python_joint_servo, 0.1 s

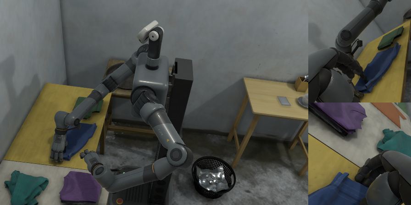R joints 45 1 -63 68 52 -55 -23, 481 201 18, 0 -6 -100, 8 99 -6, 45, tips 17 16 123, 26 78 125, 6 78 125, -15 78 121. L joints -63 63 16 116 -35 49 67, 284 335 154, 24 -34 -91, -52 74 -42, 80, tips 17 2 123, 28 -95 125, 6 -95 125, -17 -95 121. Torso joints 713. Base. Camera 63 1248 1384, -3 -76 -65, -99 -6 12
right.servo_j([0.785, 0.014, -1.098, 1.185, 0.915, -0.952, -0.395])
right.gripper.move(0.045)
right.move_thumb(0.017, 0.016, 0.123)
right.move_index(0.026, 0.078, 0.125)
right.move_middle(0.006, 0.078, 0.125)
right.move_ring(-0.015, 0.078, 0.121)
left.servo_j([-1.103, 1.101, 0.284, 2.017, -0.619, 0.850, 1.167])
left.gripper.move(0.080)
left.move_thumb(0.017, 0.002, 0.123)
left.move_index(0.028, -0.095, 0.125)
left.move_middle(0.006, -0.095, 0.125)
left.move_ring(-0.017, -0.095, 0.121)
torso.move(0.713)
base.move(0.000, 0.000, 0.000)

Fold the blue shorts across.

right.servo_j([0.784, 0.015, -1.099, 1.183, 0.915, -0.949, -0.398])
right.gripper.move(0.036)
right.move_thumb(0.017, 0.021, 0.123)
right.move_index(0.026, 0.073, 0.125)
right.move_middle(0.006, 0.073, 0.125)
right.move_ring(-0.015, 0.073, 0.121)
left.move_thumb(0.017, 0.001, 0.123)
left.move_ring(-0.016, -0.095, 0.121)
